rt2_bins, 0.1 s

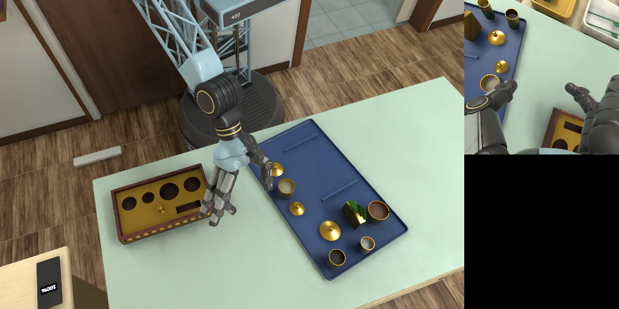R 775 -411 141, 56 -7 -83, 6 -99 13, 95, tips 0 -60 176, 30 125 157, 0 58 178, -30 122 159. Camera 1080 -630 948, -46 26 -85, 54 84 -3

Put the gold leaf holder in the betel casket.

0 134 136 128 128 128 142 94 128 128 128 128 128 128 128 128 128 128 128 128
